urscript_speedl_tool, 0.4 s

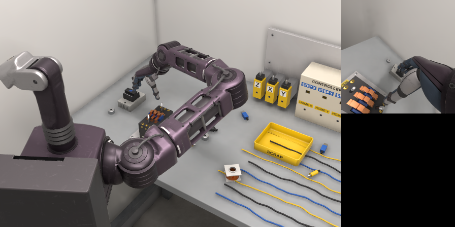R -119 913 1233, 0 100 1, -81 0 58, 78, tips 12 -6 104, 17 84 106, 3 85 105, -11 85 103, -23 85 87. Base. Camera 1042, -3 63 77, 100 4 0

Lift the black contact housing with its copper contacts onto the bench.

speedl(in_tool([0.054, -0.109, 0.122, 0.00, 0.00, 0.00]), a=5)
rq_move(6)
set_thumb([0.000, 0.000, 0.000])
set_index([0.000, 0.000, 0.000])
set_middle([0.000, 0.000, 0.000])
set_ring([0.000, 0.000, 0.000])
set_little([0.000, 0.000, 0.000])
set_base([0.000, 0.000, 0.000])
